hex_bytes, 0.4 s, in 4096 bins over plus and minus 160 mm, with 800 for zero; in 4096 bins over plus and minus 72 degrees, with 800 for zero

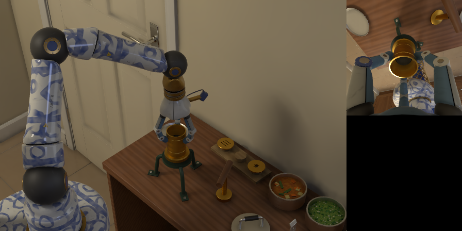R -29 1132 1265, 0 100 0, -10 0 -99, 51, tips 0 -35 146, 28 16 146, -30 15 146. Base. Camera 2117, -2 64 77, 100 3 0

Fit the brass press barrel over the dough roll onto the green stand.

7FB8038057FE805D7BBE880080080080E802800800800800800800800
